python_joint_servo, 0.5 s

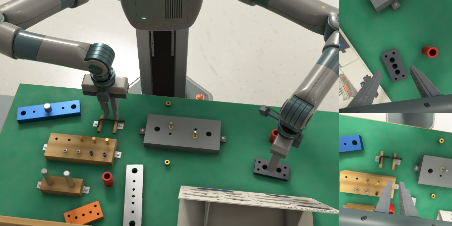R joints 107 40 -97 118 -77 87 -95, 517 -168 1008, 1 1 -100, 14 99 1, 17. L joints 100 49 -103 90 -84 85 -80, 653 355 938, -1 0 -100, -87 50 1, 76. Torso joints 665. Base. Camera 1268 0 2117, -56 1 -83, 2 100 0
right.servo_j([1.866, 0.703, -1.696, 2.066, -1.350, 1.513, -1.661])
right.gripper.move(0.017)
left.servo_j([1.743, 0.860, -1.791, 1.570, -1.460, 1.485, -1.401])
left.gripper.move(0.076)
torso.move(0.665)
base.move(0.000, 0.000, 0.000)

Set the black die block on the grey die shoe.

right.servo_j([1.834, 0.756, -1.717, 2.079, -1.394, 1.505, -1.700])
left.servo_j([1.730, 0.852, -1.828, 1.563, -1.469, 1.434, -1.151])
